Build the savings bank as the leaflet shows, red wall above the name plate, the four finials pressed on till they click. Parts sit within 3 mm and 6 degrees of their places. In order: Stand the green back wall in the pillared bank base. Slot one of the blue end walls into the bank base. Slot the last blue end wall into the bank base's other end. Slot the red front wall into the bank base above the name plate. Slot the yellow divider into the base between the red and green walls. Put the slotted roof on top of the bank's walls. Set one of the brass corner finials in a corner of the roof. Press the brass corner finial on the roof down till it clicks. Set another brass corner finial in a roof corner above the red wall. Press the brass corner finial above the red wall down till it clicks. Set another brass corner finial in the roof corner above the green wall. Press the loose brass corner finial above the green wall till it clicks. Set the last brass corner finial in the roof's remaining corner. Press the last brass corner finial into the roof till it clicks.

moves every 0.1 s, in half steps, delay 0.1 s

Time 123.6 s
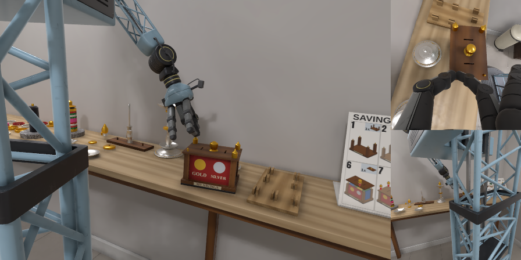C513 R501552462546586479470492405000t500490675i530620661m500507677r470621660e396402473

R501514498t500502499i500491507m500495498r500492506
R500520500t500502500i500497502r500492506
R500526500t500502500i500503497r500494504
R500530500i500507495r500499500
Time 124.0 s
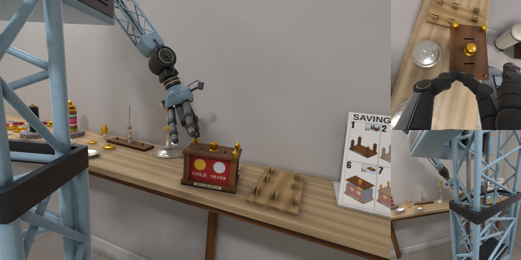C513 R501553462546586479470493405000t500492674i530610669m500506676r470612667e396403474

R500536500i500505496r500503497
R500540500r500506496
R500542500i500502499
Ri500501499r500504498
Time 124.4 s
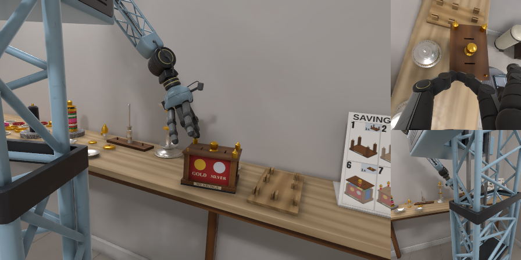C513 R501554462547586479470493405000t500489675i530616664m500509676r470615665e396405474

hold
Rr500501499
Ri500501499
hold
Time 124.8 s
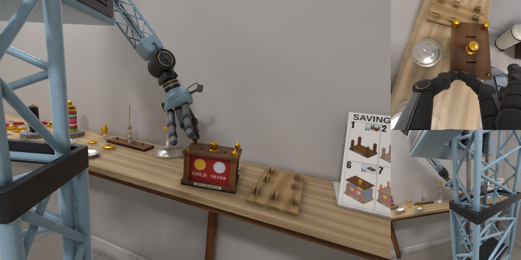C513 R500555463547586479470493405000t500490675i530616664m500512678r470617663e396406474

R503528495
R503532495
R503536495
R503538495
hold
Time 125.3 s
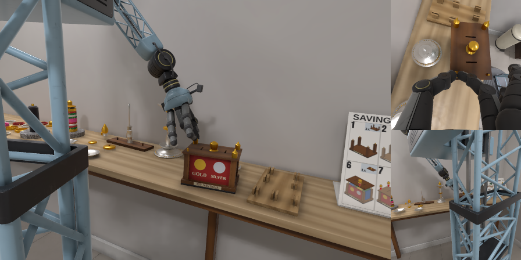C513 R500555463547586479470493405000t500490674i530617663m500513678r470617663e396406474

hold
R502520494t500502500m500494499
R502506494t500500501m500499500
R504492493t500500499m500501500
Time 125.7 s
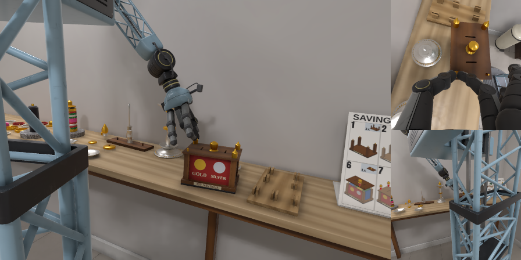C513 R500555463547586479470493405000t500489675i530617663m500512678r470617663e395406474

R503480495t500499499m500502500
R502478497
R499482497t500499500m500502500
R500492500t500493501i500503498m500506500r500503498
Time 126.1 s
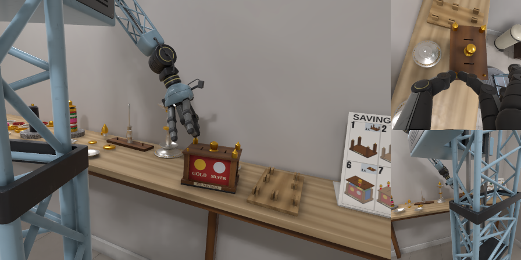C513 R501551462546586479470493405002t500489674i530617663m500514678r470617663e396402473

R499498502t500489501i500505496m500509500r500505496
Rt500489501i500505496m500507500r500506496
R500500500t500492501i500504496r500504496
hold
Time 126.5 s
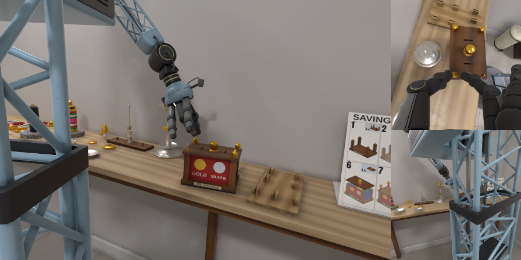C513 R500550462546586479470492405019t500479675i530622659m500521678r470623658e395401473

Ri500502498r500501499
Rr500503497
Rr500503497
Rr500505496
Rr500503497
Rt500499500r500505495
Rt500489504i500495504m500510503r500499501
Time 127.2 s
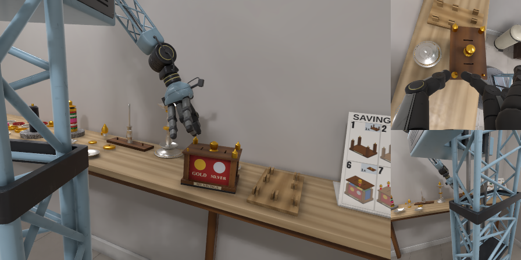C513 R501550462546586479470492405022t500476676i530625657m500522678r470621660e395401473

Rt500467508i500485512m500532507r500489508
Rt500445504i500474518m500549504r500483511
Rt500445498i500471517m500557497r500477513
Rt500456493i500478512m500542494r500479511
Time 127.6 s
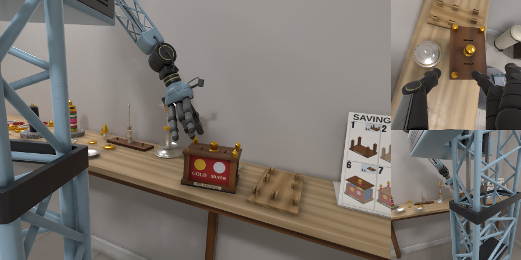C513 R501550462546586479470492405092t500442684i530607670m500557684r470608670e395401473

Rt500474493
Rt500486495
Rr500497501
R500498500t500500499i500498500m500499499r500497500
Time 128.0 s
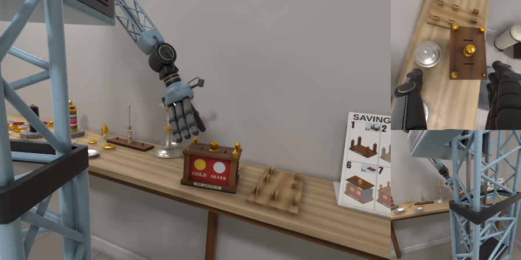C513 R501550462546586479470492405152t500409677i530591678m500590679r470591678e395401473

R498484499502502501500t500504500i500494500m500495500r500494500
R494468498503504502500t500508500i500492500m500492500r500492500
R475458498509510508500t500510500i500490500m500491500r500490500
R453458495513518516500t500510499i500490499m500490499r500490499
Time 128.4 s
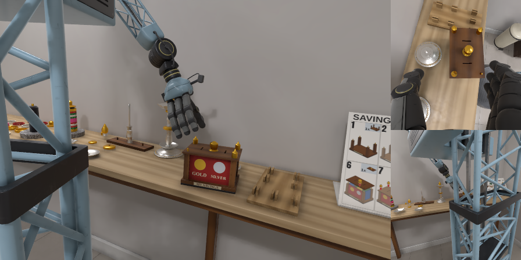C513 R499546462544587480468494405146t500414677i530583679m500583679r470583679e395397472

R438466496518522519500t500509499i500490499m500490499r500490499
R432478494519524522500t500507499i500490499m500490499r500490499
R428486493519524522500t500506500i500490500m500490500r500489500
R426490492519524522500t500506500i500489500m500489500r500489500e587414461
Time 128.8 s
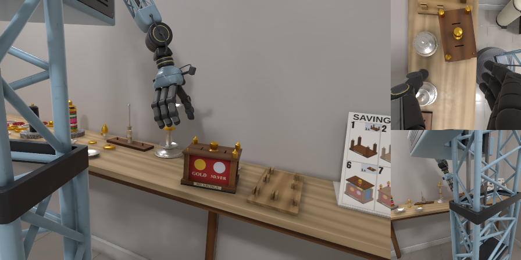C513 R485539461528595486454501411123t500424676i530571678m500571678r470571678e404377465

R424492496518526524500t500507500i500488500m500488500r500488500e594422461
R424492503518526524500t500508500i500488500m500488500r500488500e597434461
R421494511516526523500t500509499i500488500m500488500r500488500e591446464
R421496518515526521500t500509499i500488500m500488500r500488500
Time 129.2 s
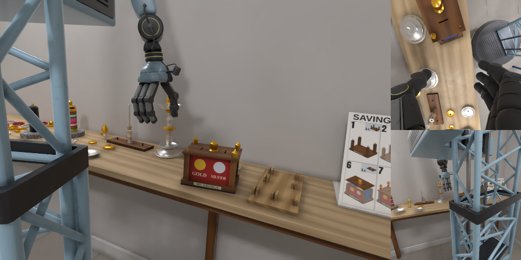C513 R466537462510599497435504424100t500432676i530555678m500556678r470555678e426358455

R421496525515524521500t500510500i500488500m500488500r500488500
R423498533513524520500t500510500i500488500m500488500r500488500
R422498540513526520500t500511500i500488500m500488500r500488500
R412500550512528522500t500511500i500488500m500488500r500489500
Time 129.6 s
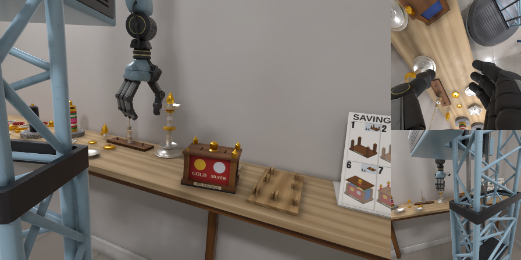C513 R451537467498600505423502436078t500442676i530543678m500543678r470543678e438353451

R410500558511528519500t500511500i500495500m500495500r500495500
R412500562508528517500t500511500i500495500m500495500r500496500
R411500566507528514500t500512500
R416500570507526512500t500512500
